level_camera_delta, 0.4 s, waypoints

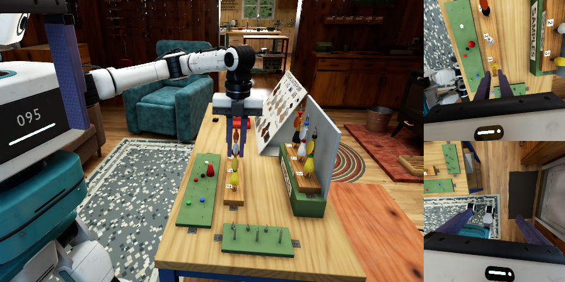R -185 118 244, 0 100 0, -29 0 -96, 128. L 68 359 679, 0 100 0, 100 0 -10, 22. Base. Camera 1318, 0 43 90, 100 0 0

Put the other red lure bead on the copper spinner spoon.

R500500500 L442500495501500500500 B499500500
